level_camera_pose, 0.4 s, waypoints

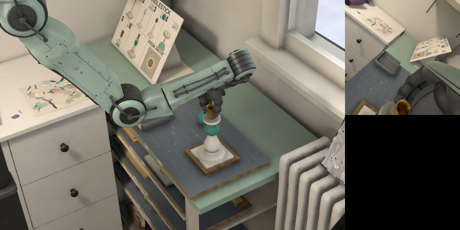R 73 1126 1465, 0 100 0, -49 0 87, 22, tips 20 35 149, 31 75 150, 9 76 150, -13 51 67. Camera 1356, -3 62 79, 100 5 0
R518782616500600500451500587022t500500500i500500500m500500500r500500500

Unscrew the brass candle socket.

R518782616500600500463500593009r500501500
